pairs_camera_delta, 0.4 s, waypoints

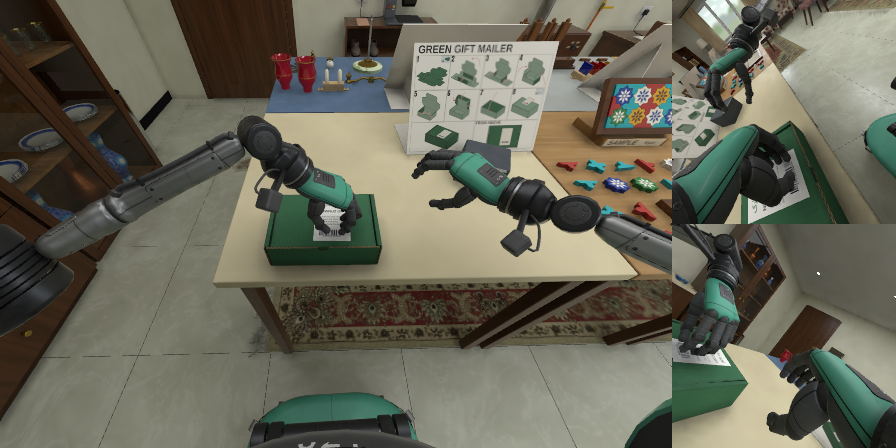R 183 -72 500, -43 11 90, -50 -86 -13, 52, tips 15 13 124, 21 80 125, 4 80 125, -12 81 122, -27 83 109. L -7 9 498, -2 63 77, -100 4 -6, 17, tips 17 -36 121, 21 -65 124, 4 -70 124, -13 -71 122, -28 -73 109. Base. Head -3 43. Camera 1283, 1 -63 -77

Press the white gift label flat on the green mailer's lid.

R: position x=+0 y=+0 z=+0 grip=+1 thumb thumb_x=+0 thumb_y=+0 thumb_z=+0 index index_x=+0 index_y=+0 index_z=+0 middle middle_x=+0 middle_y=+0 middle_z=+0 ring ring_x=+0 ring_y=+0 ring_z=+0 little little_x=+0 little_y=+0 little_z=+0 | L: position x=+0 y=-3 z=-1 rotation rx=+0.0 ry=+0.0 rz=+0.0 grip=-2 thumb thumb_x=-1 thumb_y=+2 thumb_z=+1 index index_x=+0 index_y=+2 index_z=+0 middle middle_x=+0 middle_y=+3 middle_z=+0 ring ring_x=+0 ring_y=+6 ring_z=+0 little little_x=+0 little_y=+6 little_z=+0 | base forward=+0 left=+0 turn_left=+0.0 | head pan=+0.1 tilt=+0.1
